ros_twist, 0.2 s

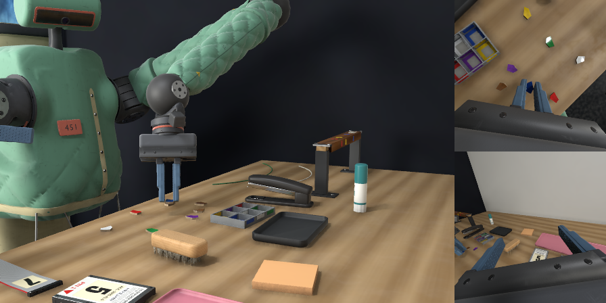R 644 -536 201, 84 53 -9, 54 -83 17, 110. L 596 -172 40, 22 -27 -94, -78 -62 0, 16. Camera 1185 -866 258, -54 83 -14, 84 54 -1

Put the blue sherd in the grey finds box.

right_twist: {linear: {x: 0.000, y: 0.000, z: 0.000}, angular: {x: 0.00, y: 0.00, z: 0.00}}
right_gripper: {position: 0.110}
left_twist: {linear: {x: 0.137, y: 0.022, z: 0.084}, angular: {x: -0.05, y: -0.05, z: 0.07}}
left_gripper: {position: 0.013}
